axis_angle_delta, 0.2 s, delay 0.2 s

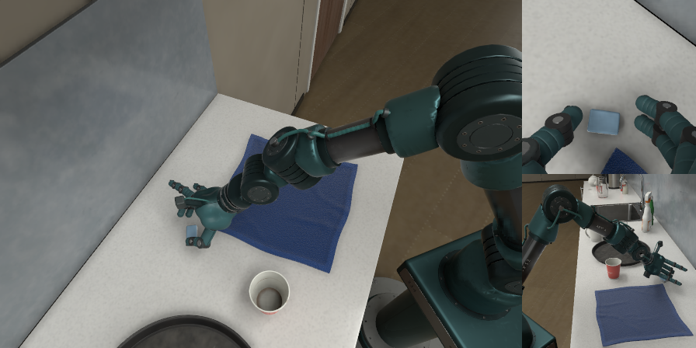R 651 -332 46, 67 -20 -72, -10 -98 18, 50, tips 0 -35 144, 35 103 129, 12 33 147, -12 33 147, -35 103 129. Camera 593 38 725, -18 -54 -82, -94 35 -2

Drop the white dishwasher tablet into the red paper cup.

position: 0.0 0.0 -1.0; gripper: 5.2; thumb: 0.0 0.0 0.0; index: 0.0 0.1 0.0; middle: 0.0 0.1 0.0; ring: 0.0 0.1 0.0; little: 0.0 0.1 0.0
